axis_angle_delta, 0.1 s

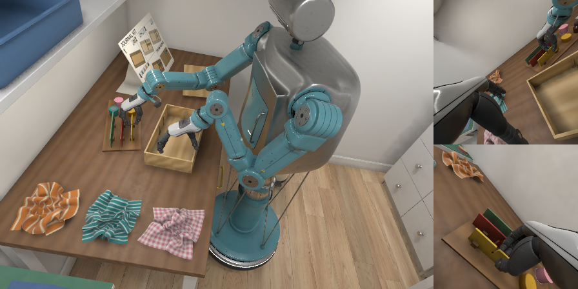R 579 -180 57, 0 0 -100, 100 4 0, 17, tips 15 31 124, 21 62 125, 4 63 126. L 400 92 179, -1 0 -100, -100 0 1, 96, tips 15 12 123, 21 -106 124, 4 -106 125. Base. Camera 465 742 853, -20 -69 -70, -98 15 14

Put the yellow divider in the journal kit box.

right position: 0.0 0.0 -0.2; gripper: 1.7; thumb: 0.0 0.0 0.0; index: 0.0 0.0 0.0; middle: 0.0 0.0 -0.1
